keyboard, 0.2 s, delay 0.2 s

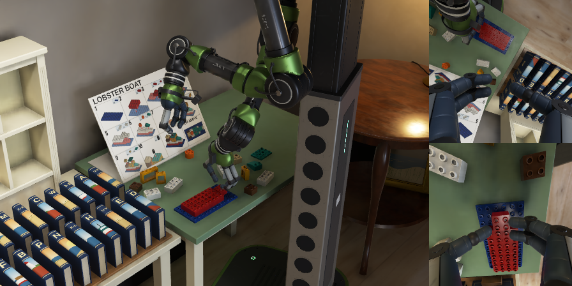R 26 1184 1717, 0 100 1, 71 1 -70, 25, tips 0 -22 129, 12 21 131, -12 21 131. L -116 951 1659, 0 100 0, -38 0 -92, 26, tips 0 22 130, 12 -21 131, -12 -21 131. Base. Camera 1967, 0 51 86, 100 -1 0

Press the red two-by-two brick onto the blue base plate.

R> f1 L> x1
